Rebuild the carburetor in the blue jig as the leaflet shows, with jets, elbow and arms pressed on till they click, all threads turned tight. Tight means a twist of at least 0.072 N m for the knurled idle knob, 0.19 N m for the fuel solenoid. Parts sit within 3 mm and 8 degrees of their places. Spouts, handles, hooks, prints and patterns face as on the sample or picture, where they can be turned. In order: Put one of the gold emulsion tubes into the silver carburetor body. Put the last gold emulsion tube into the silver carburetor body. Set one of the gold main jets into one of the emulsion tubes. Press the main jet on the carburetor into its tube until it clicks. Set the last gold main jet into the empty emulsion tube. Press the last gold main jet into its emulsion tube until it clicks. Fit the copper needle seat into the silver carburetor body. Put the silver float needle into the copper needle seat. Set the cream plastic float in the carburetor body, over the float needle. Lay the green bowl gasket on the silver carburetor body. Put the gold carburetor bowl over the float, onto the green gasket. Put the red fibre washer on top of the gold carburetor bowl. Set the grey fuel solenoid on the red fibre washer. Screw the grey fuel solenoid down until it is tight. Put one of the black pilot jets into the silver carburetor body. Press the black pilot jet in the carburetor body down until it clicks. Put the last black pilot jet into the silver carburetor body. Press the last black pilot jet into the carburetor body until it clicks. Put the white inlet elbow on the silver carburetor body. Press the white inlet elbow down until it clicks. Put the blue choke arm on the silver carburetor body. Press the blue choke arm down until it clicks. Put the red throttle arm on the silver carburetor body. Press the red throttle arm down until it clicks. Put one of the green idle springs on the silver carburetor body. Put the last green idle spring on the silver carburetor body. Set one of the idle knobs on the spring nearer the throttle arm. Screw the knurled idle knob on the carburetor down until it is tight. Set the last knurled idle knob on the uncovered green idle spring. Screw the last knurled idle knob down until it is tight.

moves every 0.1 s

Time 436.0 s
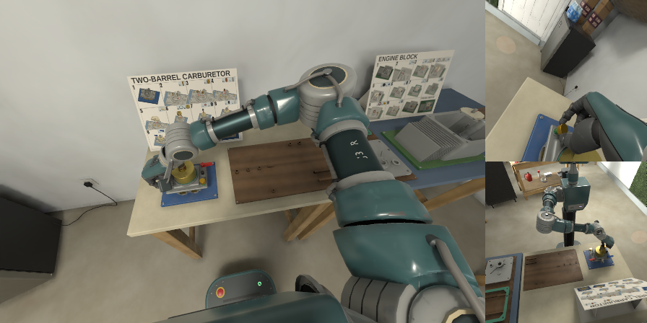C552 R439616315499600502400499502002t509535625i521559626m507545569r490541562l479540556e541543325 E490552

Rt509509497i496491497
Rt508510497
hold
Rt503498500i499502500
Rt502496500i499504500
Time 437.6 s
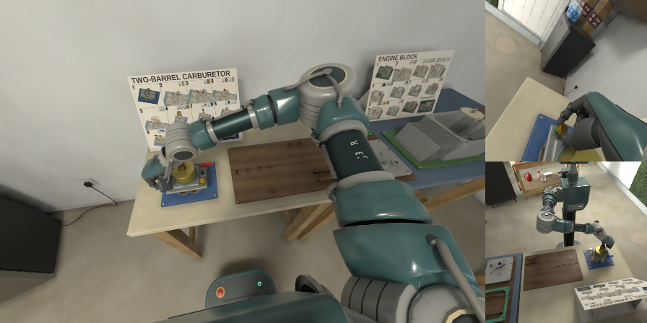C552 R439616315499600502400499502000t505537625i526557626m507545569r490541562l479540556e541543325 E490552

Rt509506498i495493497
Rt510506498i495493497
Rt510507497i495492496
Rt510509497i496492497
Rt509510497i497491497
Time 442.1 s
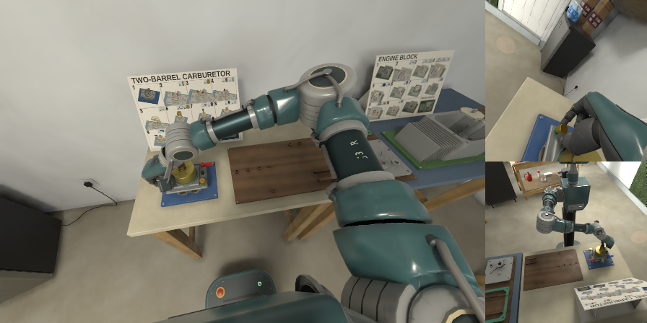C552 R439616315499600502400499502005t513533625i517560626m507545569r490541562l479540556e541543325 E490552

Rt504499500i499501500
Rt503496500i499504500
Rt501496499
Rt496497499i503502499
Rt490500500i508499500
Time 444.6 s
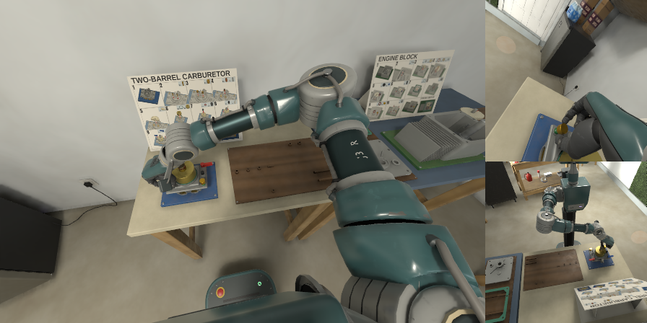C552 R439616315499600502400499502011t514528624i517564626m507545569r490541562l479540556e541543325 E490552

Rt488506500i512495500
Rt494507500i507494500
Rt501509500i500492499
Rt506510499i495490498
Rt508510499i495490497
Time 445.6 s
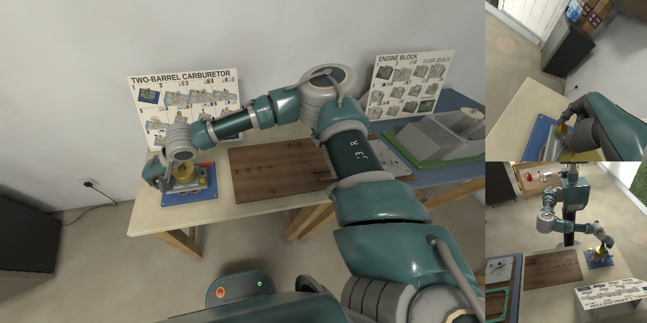C552 R439616315499600502400499502001t508535625i523558626m507545569r490541562l479540556e541543325 E490552

Rt509508497i495492497
Rt508509497i496491497
Rt507510497
Rt506510497
Rt502498500i499502500
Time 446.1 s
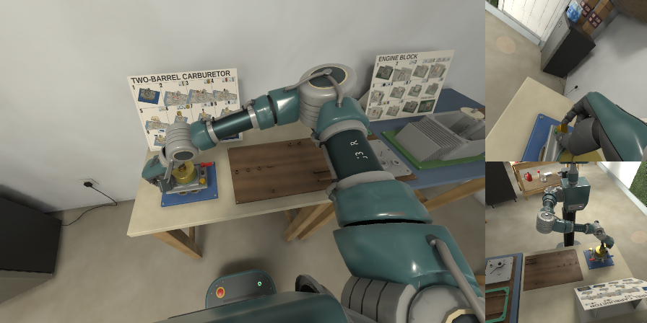C552 R439616315499600502400499502004t516533625i516560626m507545569r490541562l479540556e541543325 E490552

Rt501495500i499504500
Rt500495500
Rt495497500i505502500
Rt489501500i510499500
Rt486505500i512496500
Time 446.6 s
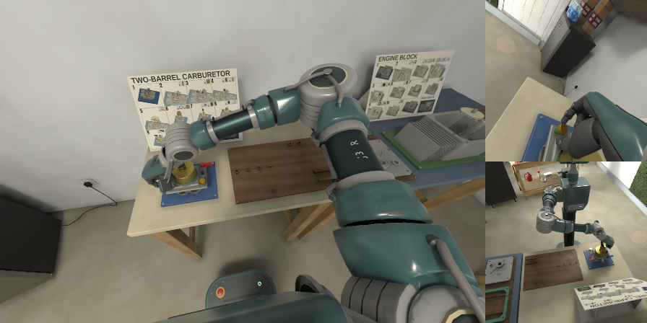C552 R439616315499600502400499502011t511528625i520564626m507545569r490541562l479540556e541543325 E490552

Rt490507499i508494499
Rt498508500i502493499
Rt505510499i497491498
Rt508510499i495490498
Rt509506499i496493498
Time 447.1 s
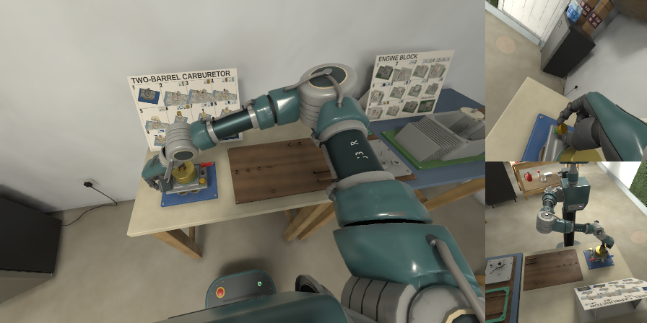C552 R439616315499600502400499502000t505538624i526556626m507545569r490541562l479540556e541543325 E490552

Ri496493498
Rt508505499i496493497
Rt509506498i496493497
Rt509507498i495493497
Rt510507497
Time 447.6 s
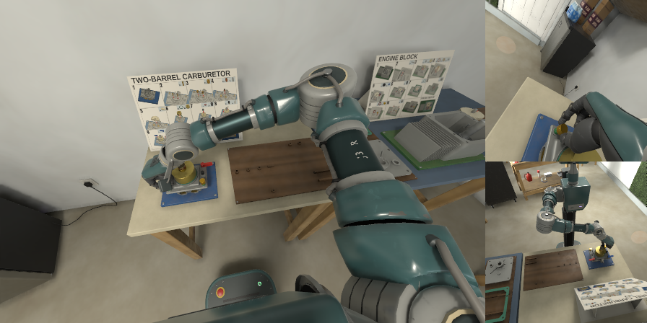C552 R439616315499600502400499502001t508535625i523558626m507545569r490541562l479540556e541543325 E490552

Rt510508497i496491496
Ri497491497
Rt507510497
Rt503499500i499500500
Rt502496500i499503500
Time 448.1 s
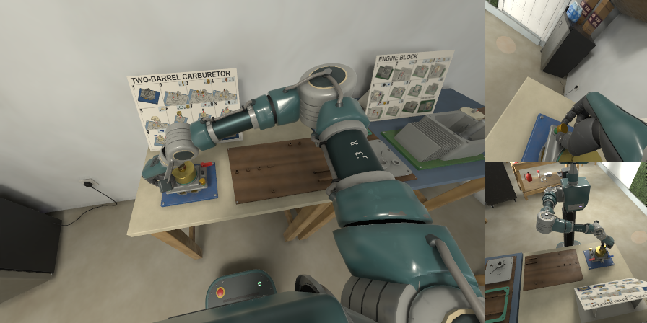C552 R439616315499600502400499502005t516533625i516561626m507545569r490541562l479540556e541543325 E490552

Rt501495500i499504500
Rt497497500i502503499
Rt491500500i508500500
Rt487504500i512497500
Rt488506500i511494500
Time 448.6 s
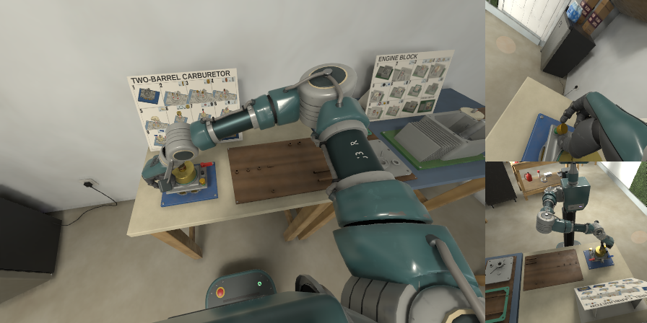C552 R439616315499600502400499502009t508530625i523563626m507545569r490541562l479540556e541543325 E490552

Rt495507500i505493499
Rt502509499i498491498
Rt508510499i495490498
Rt509507499i495492498
Ri496493498
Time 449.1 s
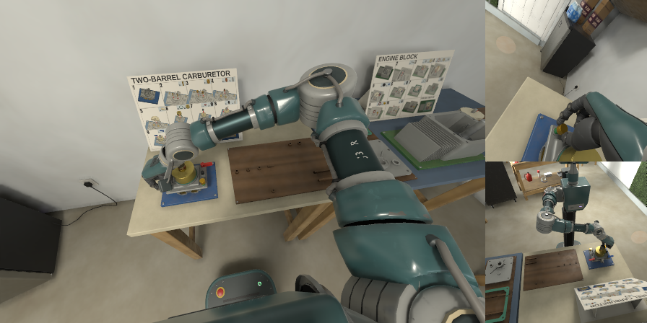C552 R439616315499600502400499502000t505537625i526556626m507545569r490541562l479540556e541543325 E490552

R499501499t508506499i496494497
Rt508506498i496493497
Rt509506498i495493497
Rt510507498i495493497
Rt510508498i495492497
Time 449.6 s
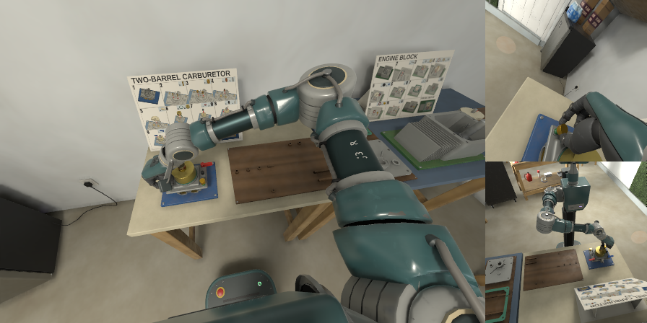C552 R439616315499600502400499502003t509534625i521559626m507545569r490541562l479540556e541543325 E490552

R500500499t509509497
Rt508510497
Rt504500500i499500500
Rt503498500i499502500
Rt502496499i499504499
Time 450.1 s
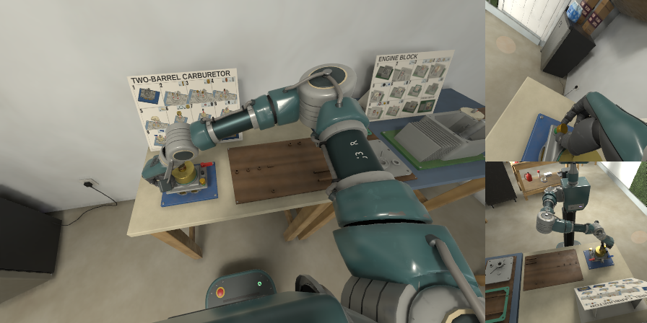C552 R439616315499600502400499502006t516532625i516561626m507545569r490541562l479540556e541543325 E490552

Rt499496499i500503499
Rt493498500i505502500
Rt488502500i510498500
Rt487506500i512495500
Rt492507500i508493500
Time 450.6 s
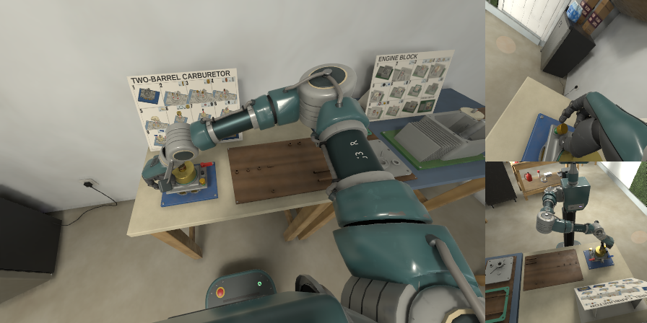C552 R439616315499600502400499502008t506531625i525562626m507545569r490541562l479540556e541543325 E490552

Rt499508500i501493499
Rt506510499i496490498
Rt508510498i494490497
Rt508506499i495493498
Rt508505499
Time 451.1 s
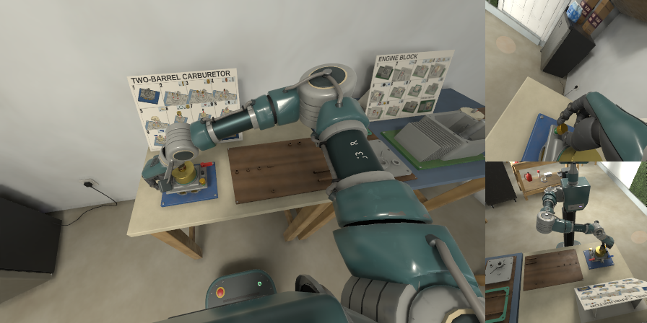C552 R439616315499600502400499502000t505538624i525557626m507545569r490541562l479540556e541543325 E490552

Rt509505499i497493497
Rt509506498i496493497
Rt509507498i495493497
Rt509508498i495492497
Rt509509497i496491497
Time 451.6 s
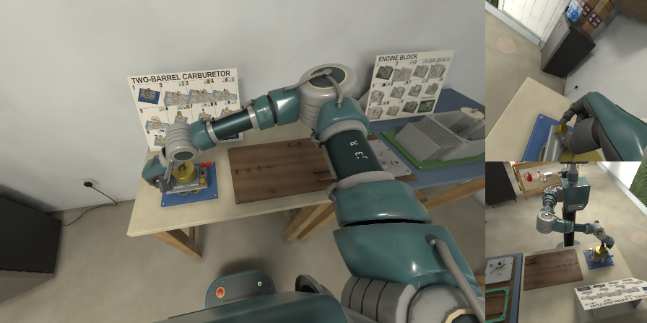C552 R439616315499600502400499502003t510534625i519559626m507545569r490541562l479540556e541543325 E490552

Rt509510497
hold
Rt503499500i499501500
Rt502496499i499504499
Rt501496499i499504499
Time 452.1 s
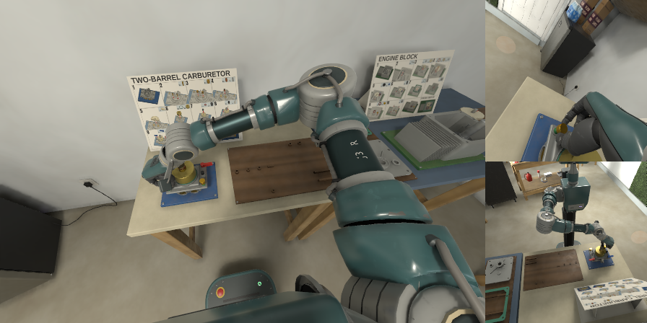C552 R439616315499600502400499502008t516531625i515562626m507545569r490541562l479540556e541543325 E490552

Rt496497499i503502499
Rt491500500i509499500
Rt487504500i512496500
Rt489506500i510494500
Rt496508500i504493500
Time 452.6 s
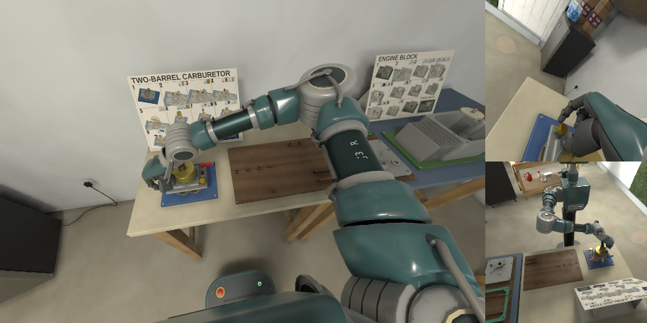C552 R439616315499600502400499502006t503532624i527561625m507545569r490541562l479540556e541543325 E490552

Rt504509500i498491499
Rt508511499i495490497
Rt509506500i495493498
hold
Rt509506499i496494498
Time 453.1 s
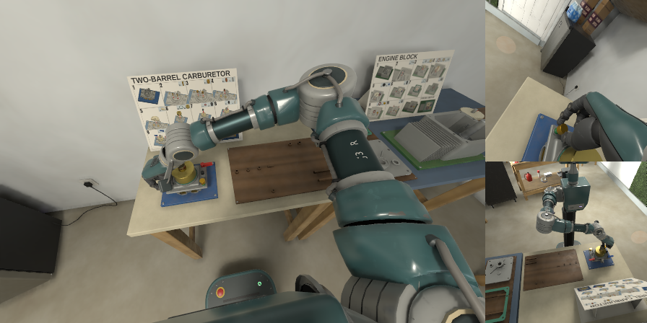C552 R439616315499600502400499502000t506536625i525557626m507545569r490541562l479540556e541543325 E490552

Ri496493497
Rt509507497i495493496
Rt509507497i495492497
Rt509508497i496492497
Ri497491497
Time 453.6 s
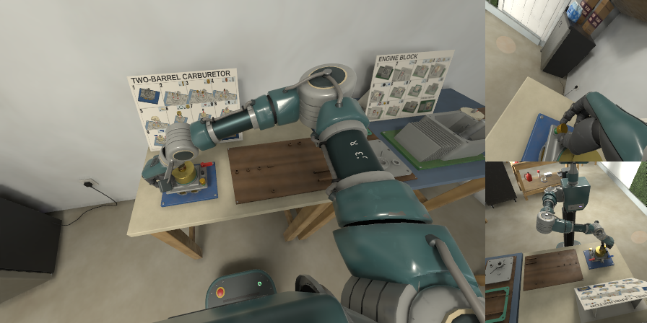C552 R439616315499600502400499502004t513534625i519560626m507545569r490541562l479540556e541543325 E490552

Rt506510497
Rt502500500i498500500
Rt501497500i499503500
Rt501495500i499504500
Rt498496499i501503499
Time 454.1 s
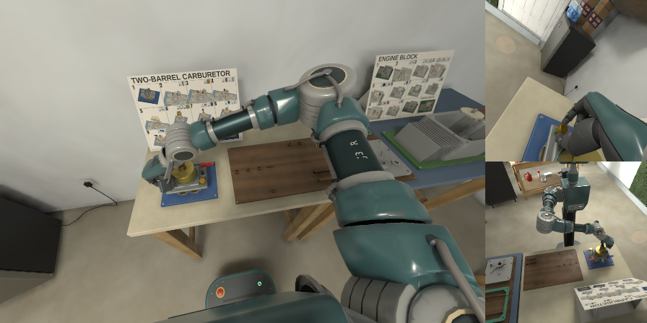C552 R439616315499600502400499502008t516531625i515563626m507545569r490541562l479540556e541543325 E490552

Rt492499499i506501499
Rt488503500i511498500
Rt488506500i512495500
Rt494507500i507494500
Rt501508499i500492499
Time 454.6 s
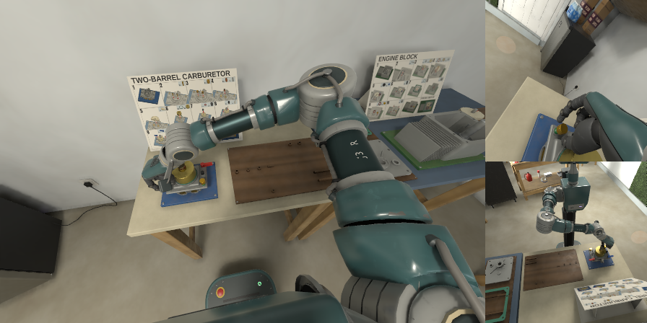C552 R439616315499600502400499502004t503534625i529560625m507545569r490541562l479540556e541543325 E490552

Rt506510499i495490498
Rt508510499i495490498
Rt508506500i496493498
Rt508506499i496494498
Ri496494497
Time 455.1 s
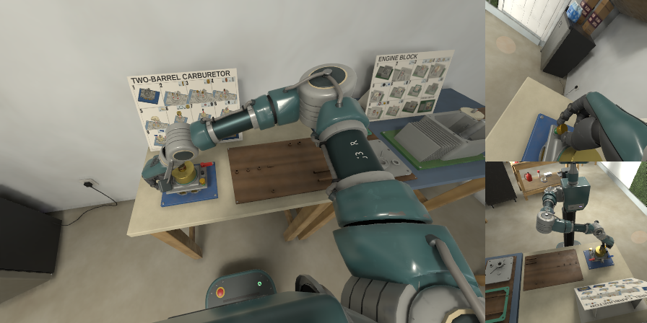C552 R439616315499600502400499502000t506536625i525556626m507545569r490541562l479540556e541543325 E490552

Rt509506498i496494497
Rt509507497i495493496
Rt509508497i495493497
Rt509509497i496491497
Ri498491497
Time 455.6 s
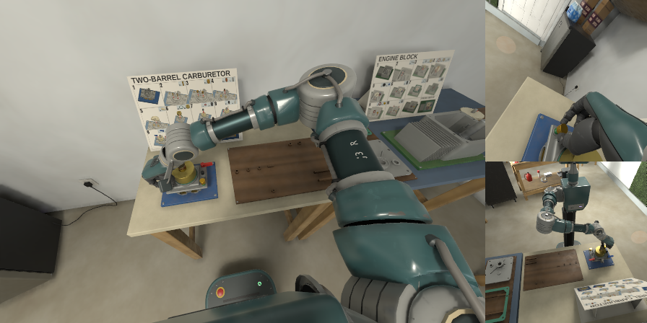C552 R439616315499600502400499502004t513533625i518560626m507545569r490541562l479540556e541543325 E490552

hold
Rt502498500i499502500
Rt501495500i499504500
Rt500495500
Rt495497500i504502500
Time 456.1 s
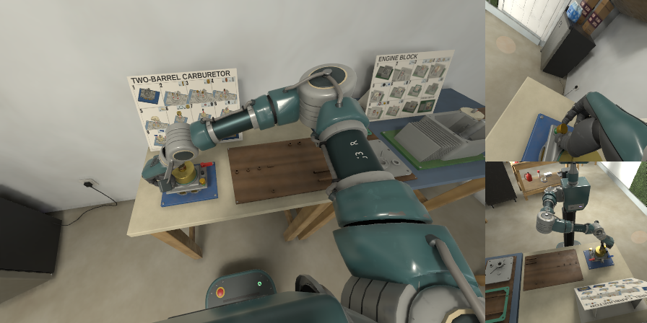C552 R439616315499600502400499502009t517530625i515563626m507545569r490541562l479540556e541543325 E490552

Rt489502500i509499500
Rt486505500i512496500
Rt490507499i509494499
Rt498508499i503493499
Rt505510499i497491498
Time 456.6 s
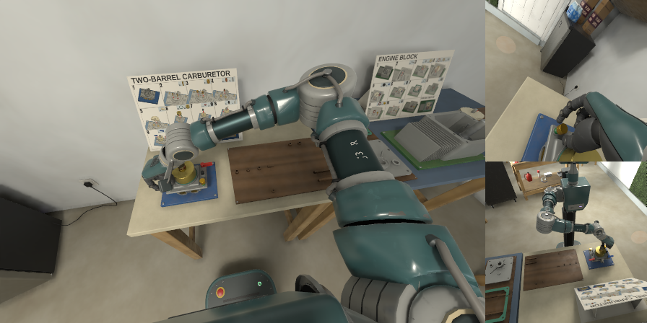C552 R439616315499600502400499502003t502534625i528559625m507545569r490541562l479540556e541543325 E490552

Rt508510499i494490498
Rt509506499i496493498
Ri496493498
R499501499t509505499
Rt509506498i496493497
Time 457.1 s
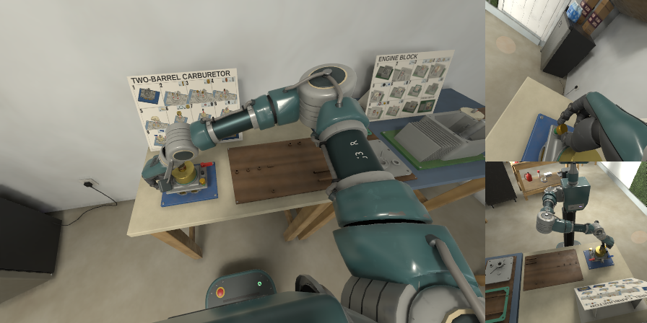C552 R439616315499600502400499502000t506537625i524557626m507545569r490541562l479540556e541543325 E490552

Rt509507498i495493497
Rt510508497
Rt510509497i496492496
Ri497491497
Rt507510497
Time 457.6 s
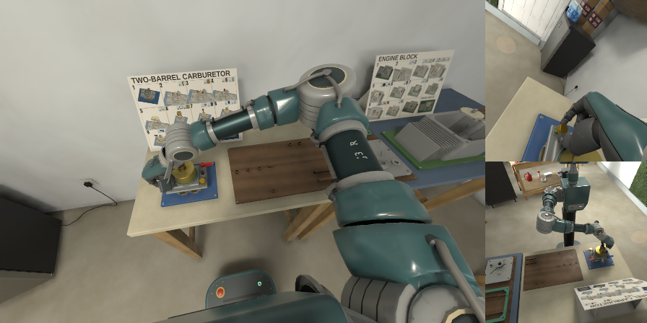C552 R439616315499600502400499502004t512533625i518560626m507545569r490541562l479540556e541543325 E490552

Rt504500500i499501500
Rt503496500i499503500
Rt502496500i499504500
Rt498497500i502503500
Rt491500500i507500500
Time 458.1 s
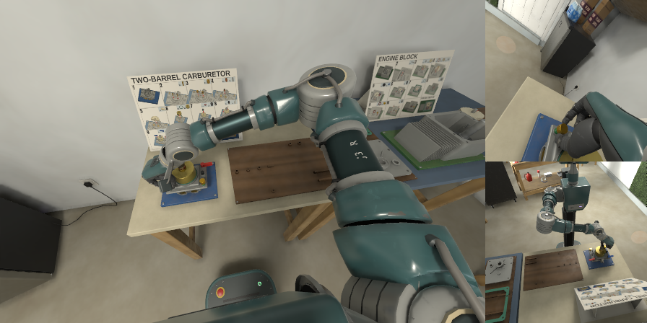C552 R439616315499600502400499502010t517529625i515564626m507545569r490541562l479540556e541543325 E490552

Rt487504500i512496500
Rt488506500i511494500
Rt495507499i506493499
Rt502509499i498492498
Rt508510499i495490497
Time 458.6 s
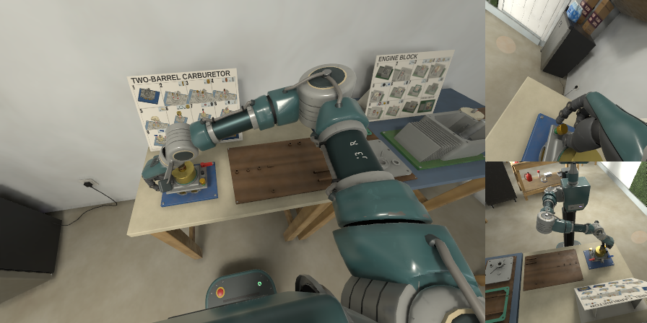C552 R439616315499600502400499502000t503536624i528556625m507545569r490541562l479540556e541543325 E490552

Rt509507500i495493498
hold
Rt508506499i496494498
Rt509506498i496493497
Ri495493497
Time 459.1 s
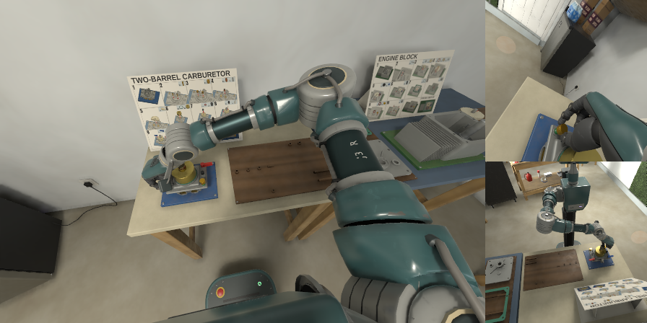C552 R439616315499600502400499502001t507535625i523558626m507545569r490541562l479540556e541543325 E490552

Rt510507497
Rt510508497i496492497
Rt510509497i497491497
hold
Rt503500500i498500500
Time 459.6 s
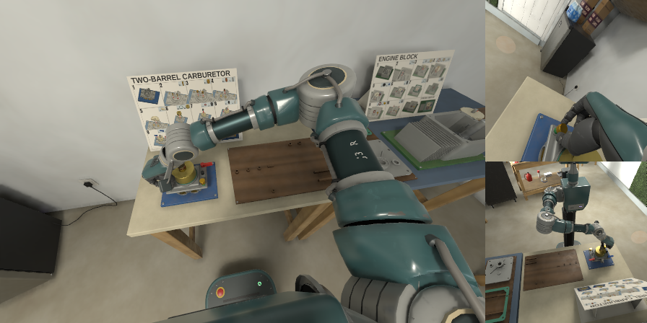C552 R439617315499600502400499502005t516533625i517560626m507545569r490541562l479540556e541543325 E490552

Rt502498500i499502500
Rt502495500i499504500
Rt499496499i500503499
Rt494498499i505502499
Rt488502500i510498500
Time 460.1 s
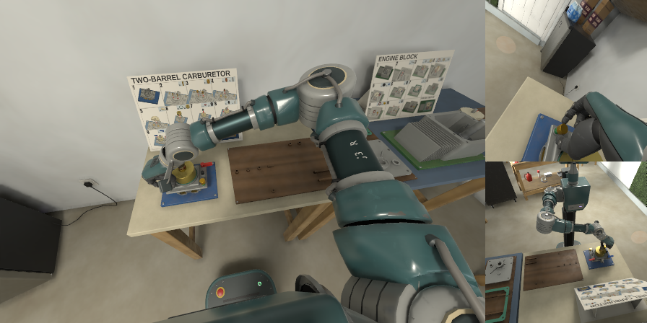C552 R439616315499600502400499502011t513528624i519564625m507545569r490541562l479540556e541543325 E490552

Rt487506500i512495500
Rt492507500i508494500
Rt499508500i501493499
Rt506510499i496490498
Rt508510499i494490497
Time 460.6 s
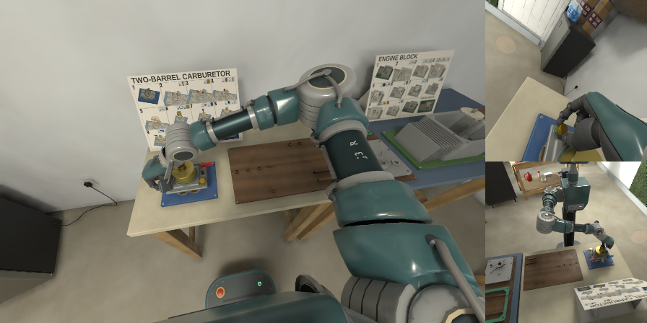C552 R439616315499600502400499502000t504537624i527556625m507545569r490541562l479540556e541543325 E490552

Rt508506499i496493498
Rt508505499i496494498
Rt508506499
Rt509506498i496494497
Rt509507498i495493497
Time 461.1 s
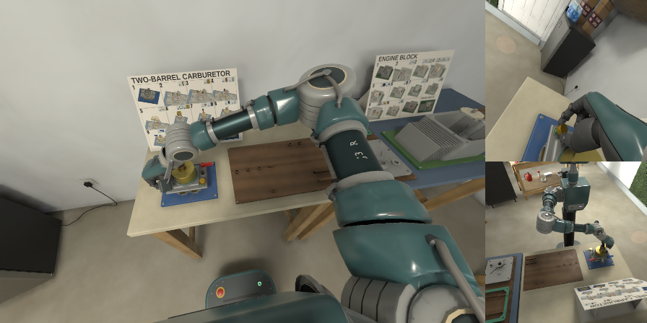C552 R439616315499600502400499502002t509535625i523558626m507545569r490541562l479540556e541543325 E490552

Rt509508497i495493497
Rt509509497i496492497
hold
Ri499491497
Rt502499500i498502500
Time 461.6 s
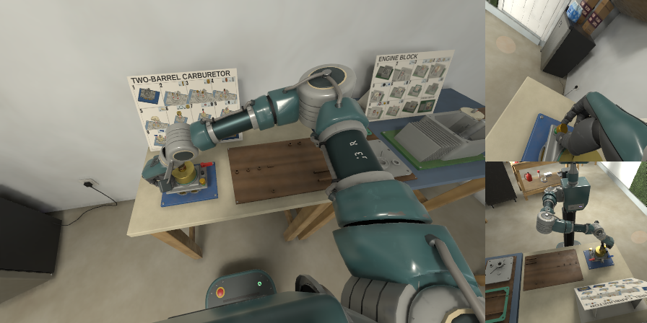C552 R439617315499600502400499502004t515533625i516560626m507545569r490541562l479540556e541543325 E490552

Rt502496500i499505500
Rt501496500
Rt496497500i503503500
Rt490500500i508499500
Rt487504500i512496500
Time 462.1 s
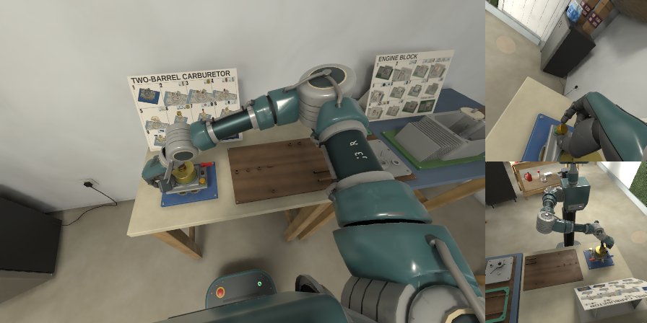C552 R439616315499600502400499502010t510529625i521564626m507545569r490541562l479540556e541543325 E490552

Rt489506500i511494500
Rt496508499i504493499
Rt504510499i498491498
Rt508511498i494489497
Rt509506499i495493498
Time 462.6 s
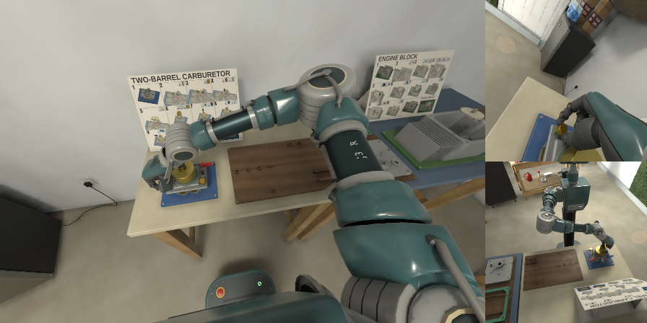C552 R439616315499600502400499502000t505538624i526556625m507545569r490541562l479540556e541543325 E490552

hold
Rt508505499i496494498
Rt509506498i496494497
Rt509507498i495493497
Rt510508498i496493497
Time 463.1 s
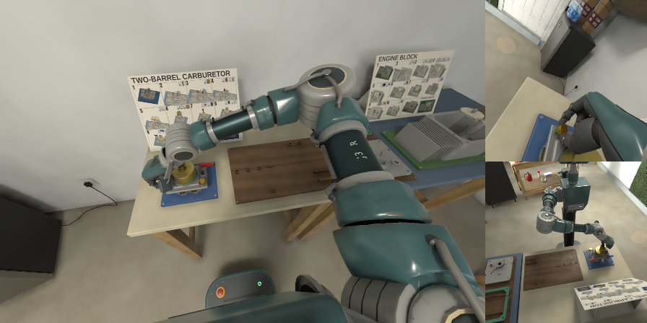C552 R439617315499600502400499502003t509534625i521559626m507545569r490541562l479540556e541543325 E490552

Rt509509497i496492497
R500500499t509510497i497491497
hold
Rt504500500i498500500
Rt502497500i499503500
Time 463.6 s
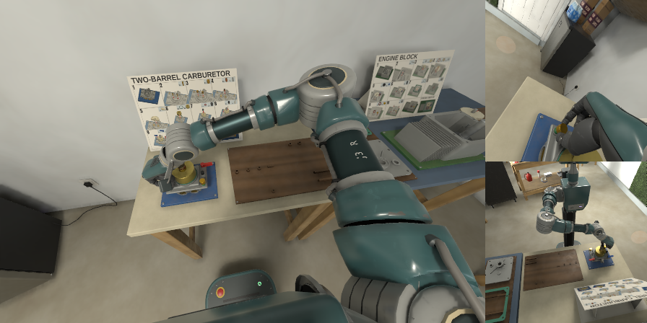C552 R439617315499600502400499502006t515532625i515561626m507545569r490541562l479540556e541543325 E490552

Rt502496499i499504499
Rt499497499i502503499
Rt493499500i507501500
Rt488503500i511497500
Rt487506500i511494500
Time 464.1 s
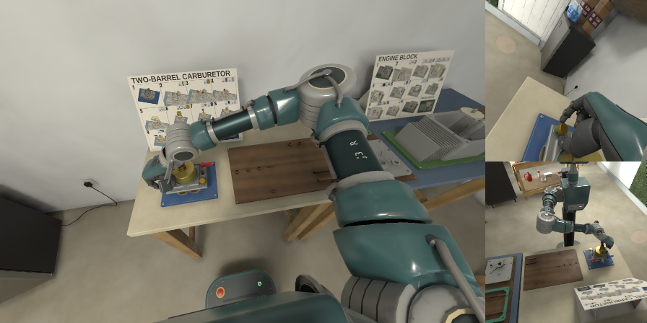C552 R439617315499600502400499502008t507530624i524563626m507545569r490541562l479540556e541543325 E490552

Rt493507500i506493500
Rt501508500i500492499
Rt507510499i496490498
Rt508510498i495490497
Rt508506499i495493498
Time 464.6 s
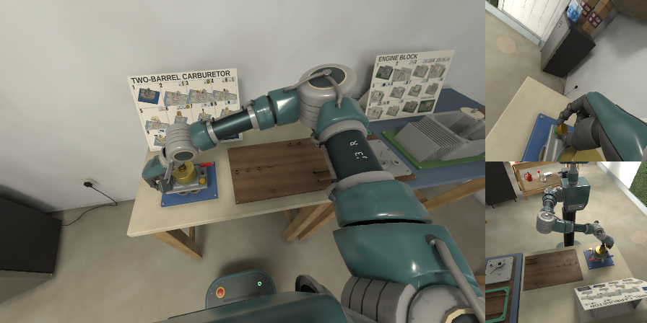C552 R439617315499600502400499502000t505538624i526556626m507545569r490541562l479540556e541543325 E490552

Rt508505499
Rt509505499i496494497
Rt509506498i495493497
Rt509508497
Rt508508497i495492497
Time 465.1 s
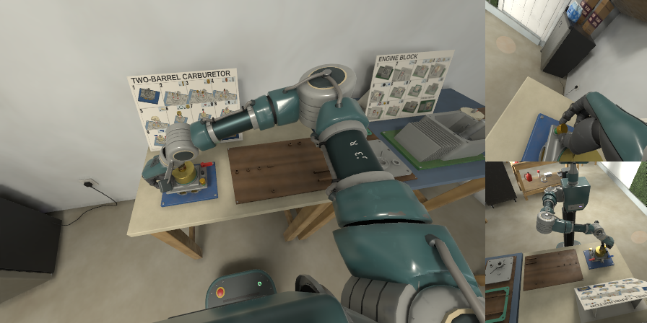C552 R439617315499600502400499502003t510534625i521559626m507545569r490541562l479540556e541544325 E490552

Rt508509497
Ri498491497
Rt505510497
Rt502498500i499502500
Rt501495500i498505500
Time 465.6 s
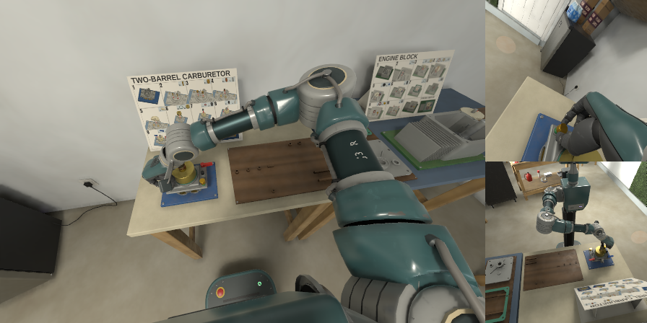C552 R439617315499600502400499502005t516533625i516561626m507545569r490541562l479540556e541544325 E490552

Rt500495500
Rt495497500i504502500
Rt489501500i510499500
Rt487505500i513495500
Rt491507499i509494499
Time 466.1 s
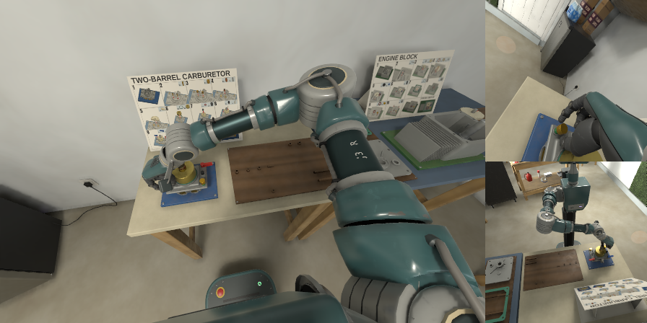C552 R439617315499600502400499502009t506530625i525563626m507545569r490541562l479540556e541543325 E490552

Rt498508499i502493498
Rt504510499i496491498
Rt508510499i495490498
Rt508506500i496493499
Rt508505499
